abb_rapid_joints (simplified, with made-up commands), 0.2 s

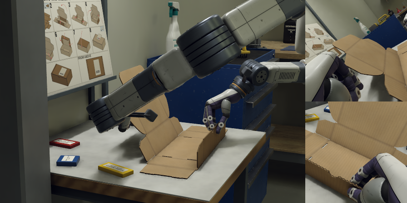R joints 2 37 -47 122 12 -52 56, 369 -47 55, -7 41 -91, 98 19 1, 0, tips 17 40 124, 22 53 126, 4 52 124, -12 49 122, -28 50 109. L joints 50 57 -84 72 -5 53 59, 538 234 118, 20 -61 -77, -24 73 -64, 0, tips 21 -44 80, 18 -48 125, 6 -43 74, -10 -41 66, -22 -39 59. Torso joints 802. Base. Camera -64 1410 477, 40 -89 -22, -91 -41 1
T_ROB_R: MoveAbsJ [1.8,36.7,-47.3,122.0,12.1,-52.1,56.2], v10, fine, tool0;
T_ROB_R: g_MoveTo 0.0;
T_ROB_R: Set_thumb [16.9,40.3,123.9];
T_ROB_R: Set_index [22.1,52.6,126.0];
T_ROB_R: Set_middle [4.2,51.8,124.2];
T_ROB_R: Set_ring [-12.0,48.9,121.8];
T_ROB_R: Set_little [-27.9,49.9,109.3];
T_ROB_L: MoveAbsJ [50.4,56.7,-83.8,72.2,-5.0,52.6,59.1], v10, fine, tool0;
T_ROB_L: g_MoveTo 0.0;
T_ROB_L: Set_thumb [21.1,-44.3,80.4];
T_ROB_L: Set_index [17.7,-47.6,124.5];
T_ROB_L: Set_middle [6.3,-43.4,74.2];
T_ROB_L: Set_ring [-9.7,-40.7,65.9];
T_ROB_L: Set_little [-22.2,-38.8,59.5];
Set_torso [801.9];
Set_base [0.0,0.0,0.0];

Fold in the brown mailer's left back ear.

T_ROB_R: MoveAbsJ [1.7,36.4,-47.5,121.2,11.7,-52.0,56.2], v20, fine, tool0;
T_ROB_R: g_MoveTo 0.2;
T_ROB_R: Set_thumb [15.9,68.2,110.0];
T_ROB_R: Set_index [19.0,33.2,116.8];
T_ROB_R: Set_middle [4.4,48.7,122.8];
T_ROB_R: Set_ring [-11.2,42.6,118.6];
T_ROB_R: Set_little [-27.8,49.9,109.3];
T_ROB_L: MoveAbsJ [48.0,53.6,-83.8,67.8,-3.2,52.9,59.6], v150, fine, tool0;
T_ROB_L: Set_thumb [21.1,-43.7,80.5];
T_ROB_L: Set_index [17.1,-47.3,124.7];
T_ROB_L: Set_middle [5.9,-43.3,73.9];
T_ROB_L: Set_little [-22.2,-38.8,59.4];
Set_base [0.0,0.1,0.0];
